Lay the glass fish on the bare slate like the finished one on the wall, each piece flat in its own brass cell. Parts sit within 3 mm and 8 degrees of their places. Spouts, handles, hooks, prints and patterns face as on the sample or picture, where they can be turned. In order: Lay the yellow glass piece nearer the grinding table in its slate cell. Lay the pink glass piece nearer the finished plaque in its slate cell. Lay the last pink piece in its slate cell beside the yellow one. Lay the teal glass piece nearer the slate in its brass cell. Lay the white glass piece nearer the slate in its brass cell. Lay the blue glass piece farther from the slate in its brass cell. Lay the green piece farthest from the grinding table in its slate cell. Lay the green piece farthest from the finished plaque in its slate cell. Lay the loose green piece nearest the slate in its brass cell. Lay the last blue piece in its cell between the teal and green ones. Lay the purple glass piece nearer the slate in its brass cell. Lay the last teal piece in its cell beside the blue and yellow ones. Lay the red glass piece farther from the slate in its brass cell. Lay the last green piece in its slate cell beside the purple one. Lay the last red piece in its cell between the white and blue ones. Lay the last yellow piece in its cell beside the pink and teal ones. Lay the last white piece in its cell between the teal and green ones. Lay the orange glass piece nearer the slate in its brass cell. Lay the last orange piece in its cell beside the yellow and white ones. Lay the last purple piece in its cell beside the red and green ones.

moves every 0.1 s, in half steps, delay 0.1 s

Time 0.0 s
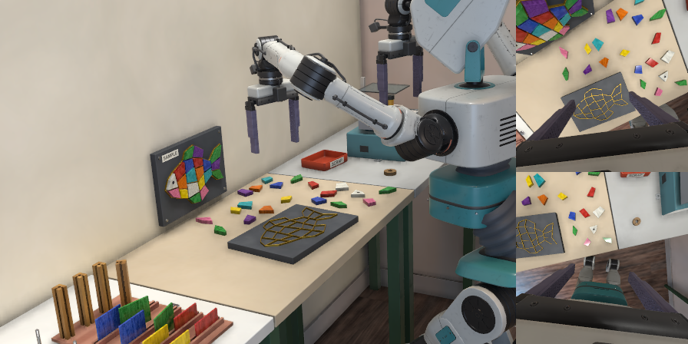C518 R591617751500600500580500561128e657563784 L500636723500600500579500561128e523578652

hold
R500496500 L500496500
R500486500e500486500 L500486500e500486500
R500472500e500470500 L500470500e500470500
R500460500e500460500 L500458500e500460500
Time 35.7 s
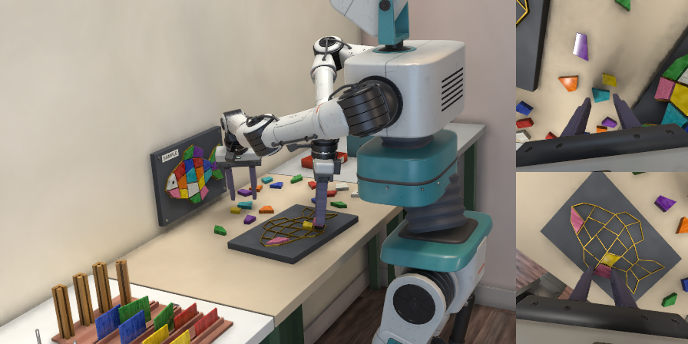C518 R525681693490599500503500600040e543582760 L473685758502595531400500506053e494613666

hold
hold
R500506500 L500508500
R500512500 L500516500
R500516500 L500518500
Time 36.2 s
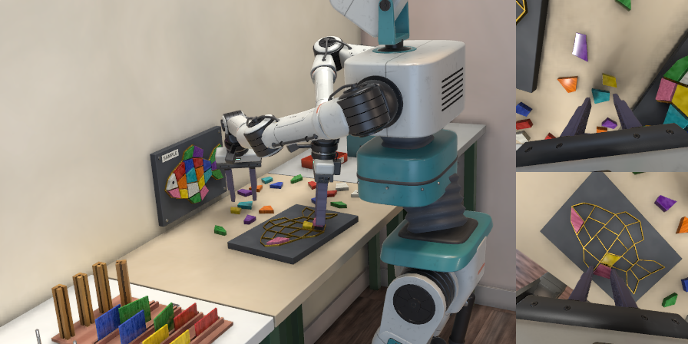C518 R525682693490599500503500600040e542583760 L473686758502595531400500506053e495614666

R500516500501502502500 L497516499
R498512501 L497512499
R500506500 L500508500
R500502500
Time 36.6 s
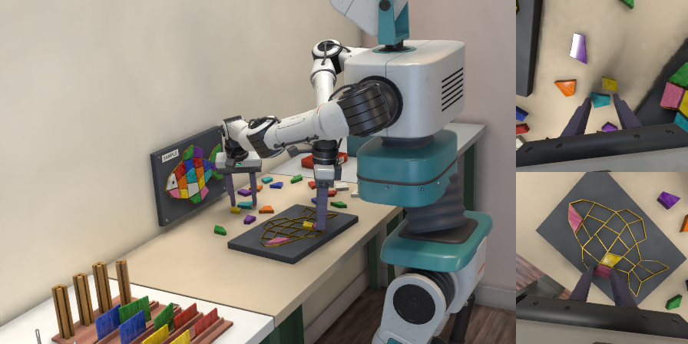C518 R525685693489599501504500600040e542584759 L473689758502595531400500506053e496614667

hold
hold
R500502500500500500510 L500500500500500500484
R500502500500500500509
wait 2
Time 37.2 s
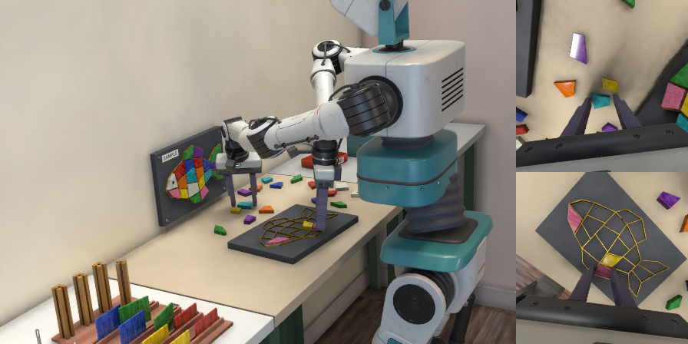C518 R525685693489599501504500600049e542584759 L473689758502595531400500507051e496615667

hold
hold
R500496500 L500490500
R501488502 L500476500500498500494
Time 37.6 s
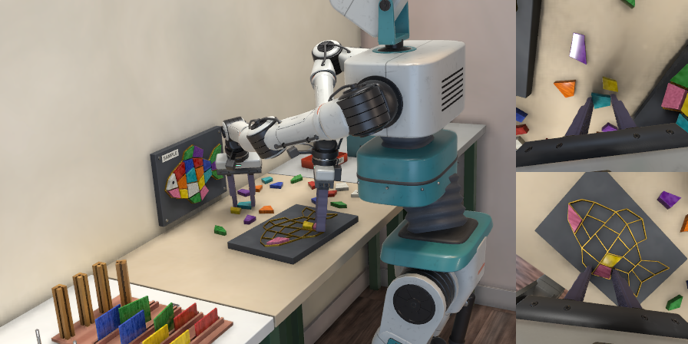C518 R525684693489599501504500600049e542584759 L473688758502595531400500506043e495614667

R504482511499504498500 L504462491502494499500
R513478527499510498500 L511452475500488500500
R524480549501516497500 L522458455499478498500
R532488570501524497500 L531472435499468498500
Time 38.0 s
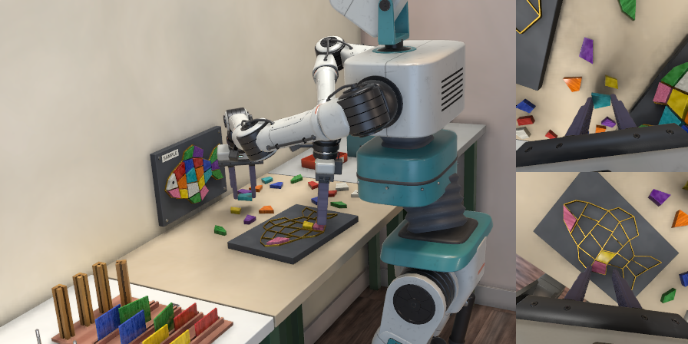C518 R528680699490600501510500599049e546581765 L475680753499595531400500496042e487614658

R540494588500530496500 L540488418499460498500
R548498606500536496500e592488581 L546496405499454498500
R555500616499540494500e610486581 L552500395499448498500
R556500618499540494500e629490577 L553502390499446498500e490534432
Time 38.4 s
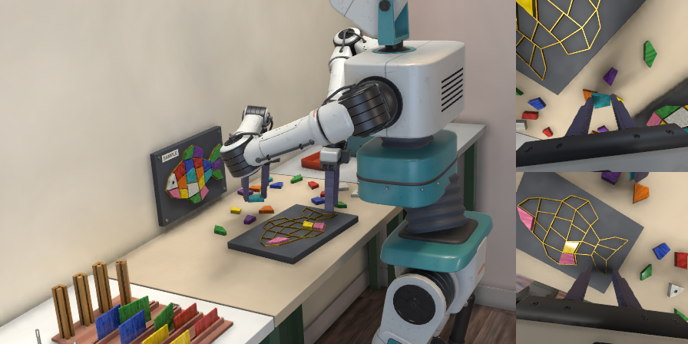C518 R539680724495600502539500592049e566578782 L486678730487595529409500458042e479619639

R554502619497542495500e645506565 L554502391499446498500
R554502619497542495500e664530554 L553502392497446499500
R553500617499540494500e665540535 L550502396497446499500
R551502610500536496500 L547502403497450499500e505522469
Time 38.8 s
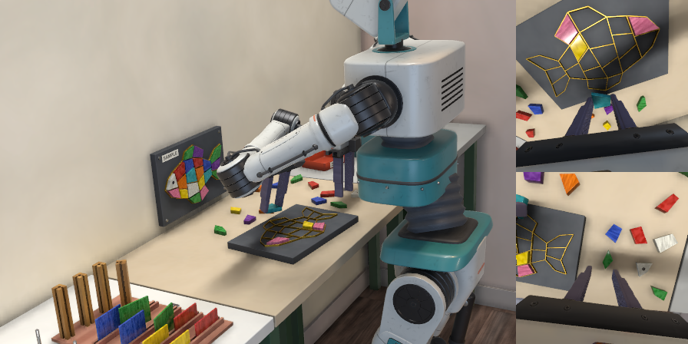C518 R550680746498600500563501578049e601583794 L496678710478595523429501430042e479627627

R541502594500532496500e620526499 L540502414497458499500e497498479
R534506573501524497500e586524493 L531504435497468499500e490486487
R525512555501518497500 L522506455499476498500e491484496
R514514536501512497500 L513508471499484498500e493488500
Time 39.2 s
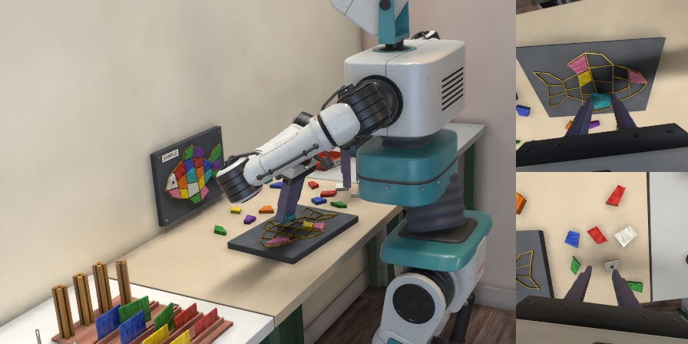C518 R558681764500600499577501563049e622588793 L504678694473595517450501413042e478625624

R507516519 L507510484499492498500e496490500
R503518510502502499500 L503510494e497490502
R502518503 L502510496499498498500e497490502
R500512500
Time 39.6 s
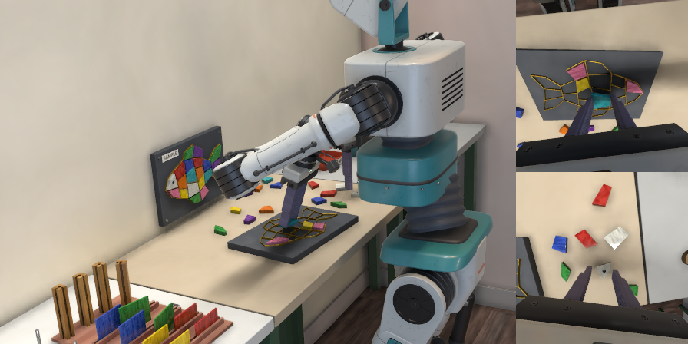C518 R559685765501600500578500562049e622589793 L504681693473595515453501412042e477623623

R498508501 L500504500500500500500
R500504500
hold
hold
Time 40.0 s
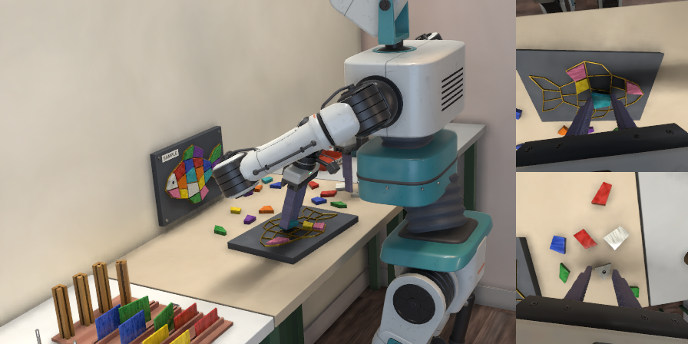C518 R559686766500600500578500562049e622589793 L504681693473595515453501412042e477623623

R500506500 L501506502
R500512500498502501500 L502512499498500501500
R500514500 L502514499
R499514503 L500514500
R500510500 L500510500
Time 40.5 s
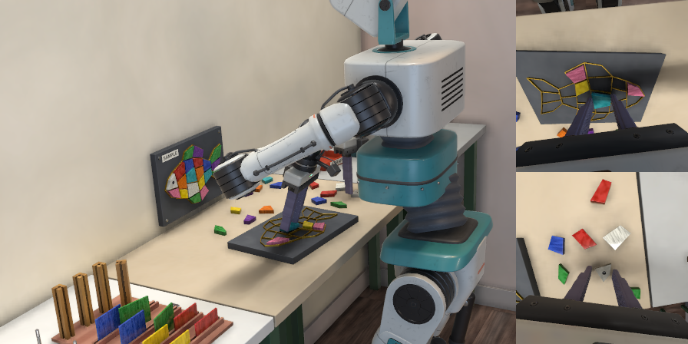C518 R559688766500600499579501562049e621590794 L504683693473595514453500412042e477624624

R500506500 L500506500
hold
hold
hold
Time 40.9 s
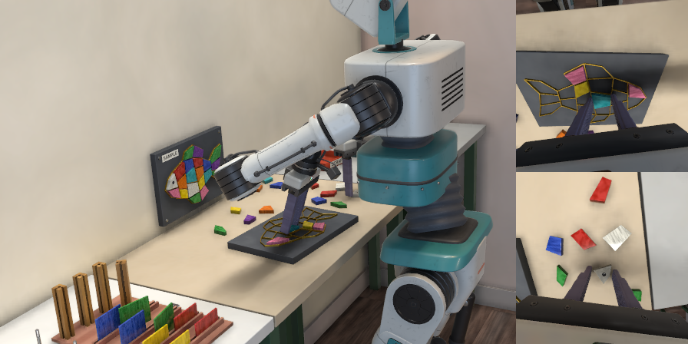C518 R558690766500600499579500562049e621590794 L504685693473595514453500412043e477625624

L500498500500502500500
L500496500
hold
L499500498
L499502498
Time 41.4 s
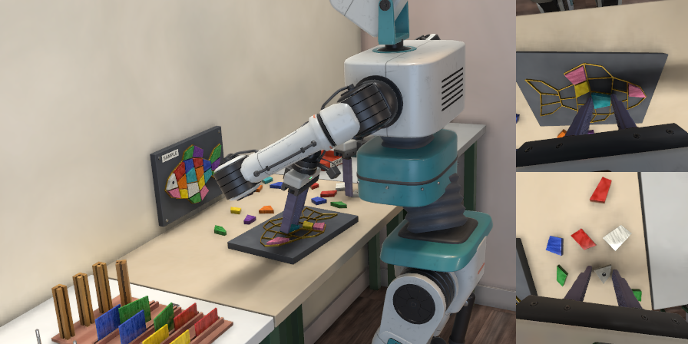C518 R558689766500600499579500562049e621590794 L504684693473595515452500412043e477624623

L502502499
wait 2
L500500500
hold
R500500500500500500484 L500500500500500500510
L500500500500500500508
